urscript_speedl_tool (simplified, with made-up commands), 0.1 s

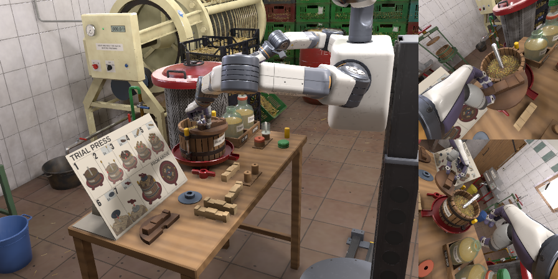R 118 443 1697, -32 94 11, -92 -28 -29, 32, tips 15 23 125, 24 70 125, 7 70 125, -10 40 66, -22 39 59. L -50 531 1444, 15 97 20, 62 7 -79, 19, tips 15 -30 124, 24 -64 126, 7 -64 125, -10 -43 56, -22 -42 51. Base. Camera 1530, -2 38 92, 100 7 0

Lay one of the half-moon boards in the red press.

right: speedl(in_tool([0.000, 0.000, 0.000, 0.00, 0.00, 0.00]), a=5)
right: rq_move(169)
right: set_thumb([0.000, 0.000, 0.000])
right: set_index([0.000, 0.000, 0.000])
right: set_middle([0.000, 0.000, 0.000])
right: set_ring([0.000, 0.000, 0.000])
right: set_little([0.000, 0.000, 0.000])
left: speedl(in_tool([0.135, -0.122, 0.012, 0.22, -0.08, -0.94]), a=5)
left: rq_move(244)
left: set_thumb([0.000, 0.000, 0.000])
left: set_index([0.000, 0.000, 0.000])
left: set_middle([0.000, 0.000, 0.000])
left: set_ring([0.000, 0.000, 0.000])
left: set_little([0.000, 0.000, 0.000])
set_base([0.000, 0.000, 0.00])
